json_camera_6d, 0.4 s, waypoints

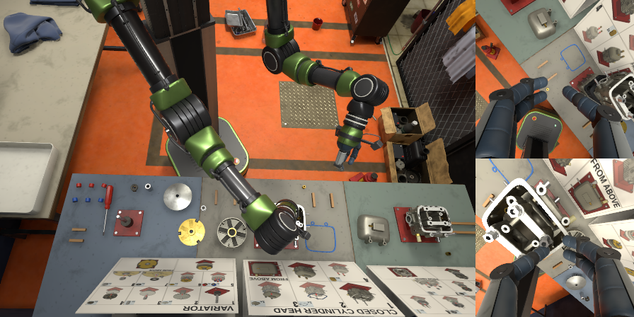R 114 199 826, -5 40 92, -59 73 -35, 18, tips 0 -16 144, 12 19 147, -12 19 147. L 334 14 849, 14 67 73, -67 61 -43, 21, tips 0 20 146, 12 -18 146, -12 -18 146. Base. Camera 1080, 4 -41 -91
{"right": {"position": [0.114, 0.199, 0.826], "rotation": [0.808, 0.557, -0.192, -0.587, 0.730, -0.350], "gripper": 0.018, "thumb": [0.000, -0.016, 0.144], "index": [0.012, 0.019, 0.147], "middle": [-0.012, 0.019, 0.147]}, "left": {"position": [0.334, 0.014, 0.849], "rotation": [0.732, 0.422, -0.536, -0.667, 0.607, -0.432], "gripper": 0.021, "thumb": [0.000, 0.020, 0.146], "index": [0.012, -0.018, 0.146], "middle": [-0.012, -0.018, 0.146]}, "base": [0.000, 0.000, 0.000]}

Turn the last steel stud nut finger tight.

{"right": {"position": [0.130, 0.198, 0.825], "rotation": [0.805, 0.557, -0.205, -0.591, 0.727, -0.350], "gripper": 0.017, "thumb": [0.000, -0.015, 0.144], "index": [0.012, 0.020, 0.147], "middle": [-0.012, 0.019, 0.147]}, "left": {"position": [0.335, 0.016, 0.850], "rotation": [0.732, 0.422, -0.534, -0.666, 0.606, -0.434], "gripper": 0.021, "thumb": [0.000, 0.019, 0.145], "index": [0.012, -0.019, 0.146], "middle": [-0.012, -0.018, 0.147]}, "base": [0.000, 0.000, 0.001]}
